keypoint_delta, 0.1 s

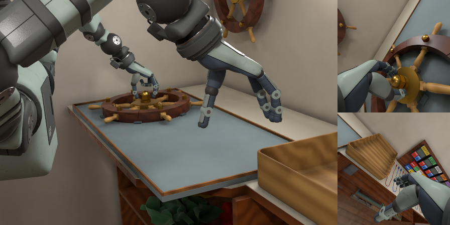R 85 198 659, 0 100 1, 98 0 20, 81, tips 13 -10 103, 18 89 104, 3 90 105, -11 90 102. L -104 372 1567, -1 100 0, -99 -1 -17, 41, tips 12 -13 104, 20 -66 105, 6 -66 105, -8 -34 55. Base. Camera 438, -2 27 96, 100 7 0

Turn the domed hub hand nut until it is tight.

R501500499499501501499501501 L502500501508501470492501528t500500500i500499501m500500500r500500500 B500500500
